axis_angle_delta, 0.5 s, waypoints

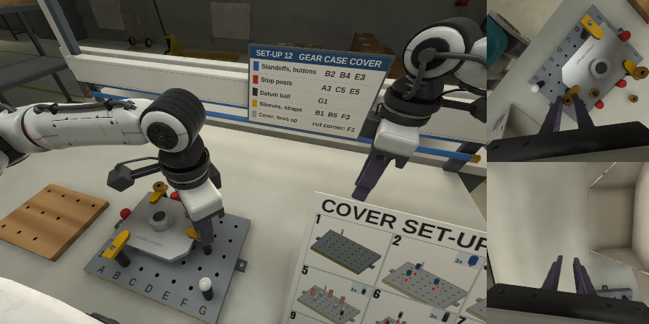R 502 -89 169, 0 0 -100, -99 16 0, 27. L 326 188 106, 0 0 -100, 59 81 0, 27. Base. Camera 148 31 499, 69 27 -67, 37 -93 0

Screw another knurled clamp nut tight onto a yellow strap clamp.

right position: 0.0 0.0 0.0
left position: 0.0 0.0 0.0; rotation: 0.01 0.00 -1.00 30.3; gripper: 4.2
base: 0.0 0.0 0.0
